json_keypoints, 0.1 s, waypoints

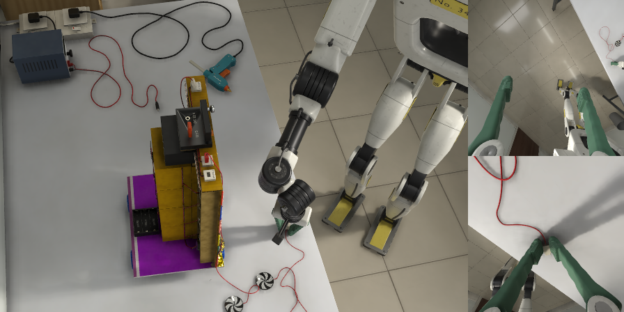R 605 -167 15, -13 -4 -99, 25 -97 0, 12. L 566 477 713, 4 0 -100, 0 -100 0, 124. Camera 1373 29 1580, -48 -25 -84, -53 85 5
{"right": {"points": [621.1, -162.8, 134.0, 601.2, -151.5, 15.1, 609.2, -182.9, 15.2]}, "left": {"points": [561.3, 477.7, 832.7, 566.4, 405.4, 713.0, 566.2, 549.4, 712.7]}}

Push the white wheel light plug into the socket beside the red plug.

{"right": {"points": [638.9, -153.8, 194.9, 633.6, -149.9, 74.7, 638.3, -169.3, 75.5]}, "left": {"points": [562.6, 476.2, 832.7, 567.7, 404.8, 712.4, 567.6, 548.8, 713.2]}}
